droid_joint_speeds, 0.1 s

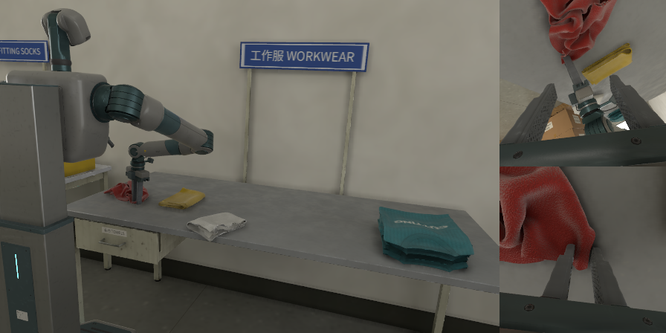R joints 67 19 -101 109 -119 76 116, 467 0 814, 3 8 -100, -36 -93 -8, 24. L joints 88 67 -100 111 125 -51 -88, 528 228 1048, 0 -71 -71, 91 -30 30, 79. Torso joints 796. Base. Camera -934 -965 1375, 94 26 -22, 28 -96 5

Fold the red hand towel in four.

[-0.01, -0.01, 0.01, -0.01, -0.02, -0.02, 0.00, 0.84, 0.00, 0.00, 0.00, 0.00, 0.00, 0.00, 0.00, 0.38, 0.000, 0.000, 0.000, 0.00]
